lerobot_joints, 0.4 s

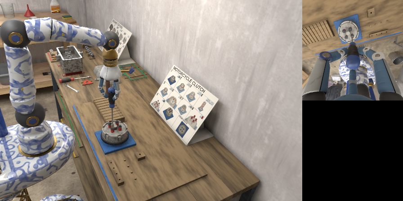R joints 5 -3 -8 108 -1 75 131, 392 -76 313, 0 -1 -100, -80 -60 0, 28, tips 0 -21 147, 20 12 149, -18 11 149. Torso joints 534. Base. Camera -36 -923 919, 51 66 -56, 82 -57 7
{"j1.pos": 4.6, "j2.pos": -3.3, "j3.pos": -7.7, "j4.pos": 108.3, "j5.pos": -1.0, "j6.pos": 74.8, "j7.pos": 130.8, "grip.pos": 20, "thumb_x.pos": 0.0, "thumb_y.pos": -20.9, "thumb_z.pos": 147.2, "index_x.pos": 20.2, "index_y.pos": 12.0, "index_z.pos": 149.5, "middle_x.pos": -18.3, "middle_y.pos": 11.0, "middle_z.pos": 148.6, "t1.pos": 534.4, "forward.pos": 0.0, "left.pos": 0.0, "turn_left.pos": 0.0}

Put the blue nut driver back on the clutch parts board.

{"j1.pos": 4.6, "j2.pos": -1.2, "j3.pos": -7.7, "j4.pos": 101.1, "j5.pos": -0.6, "j6.pos": 80.0, "j7.pos": 130.6, "grip.pos": 9, "thumb_x.pos": 0.0, "thumb_y.pos": -14.9, "thumb_z.pos": 144.8, "index_x.pos": 14.4, "index_y.pos": 8.4, "index_z.pos": 147.6, "middle_x.pos": -13.0, "middle_y.pos": 7.4, "middle_z.pos": 146.6, "t1.pos": 534.4, "forward.pos": -0.1, "left.pos": 0.0, "turn_left.pos": 0.0}
